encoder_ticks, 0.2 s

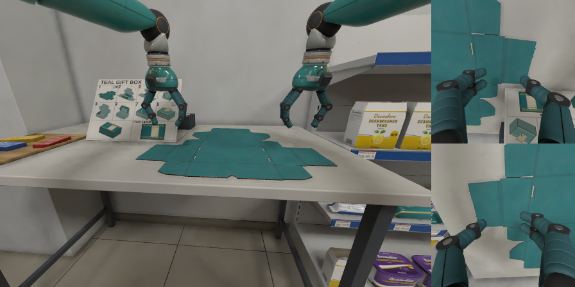R joints 110 46 -85 53 99 -81 -60, 673 -197 111, 11 1 -99, -1 100 1, 57, tips 0 -38 145, 12 36 147, -12 36 147. L joints 111 47 -86 57 99 -81 -56, 666 201 111, 11 1 -99, -2 100 0, 57, tips 0 38 145, 12 -36 147, -12 -36 147. Torso joints 431. Base. Head 5 18. Camera 196 8 191, 95 9 -30, 9 -100 0
3302,2567,1078,2651,3177,1127,1365,57,0,-38,145,12,36,147,-12,36,147,3305,2587,1066,2693,3171,1129,1412,57,0,38,145,12,-36,147,-12,-36,147,431,0,0,2048,2107,2249

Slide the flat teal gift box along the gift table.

3252,2518,1084,2576,3146,1192,1331,60,0,-39,145,12,38,147,-12,38,147,3258,2543,1068,2631,3135,1192,1388,60,0,39,145,12,-38,147,-12,-38,147,431,0,0,2048,2107,2249
